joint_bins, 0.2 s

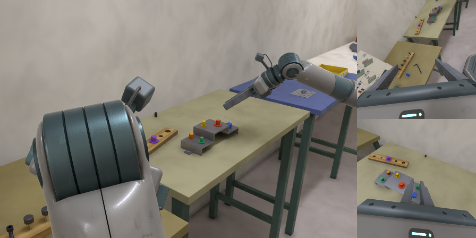R joints 51 54 -40 114 -128 68 28, 719 -304 124, 73 24 -64, 32 -95 0, 20. L joints -4 66 49 124 -77 88 -33, 460 463 261, 63 -47 -62, -75 -57 -33, 128. Torso joints 624. Base. Camera 103 716 544, 59 -71 -38, -76 -65 2

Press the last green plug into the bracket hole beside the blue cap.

134 135 129 143 134 137 138 120 128 128 128 128 128 128 128 255 128 128 128 128
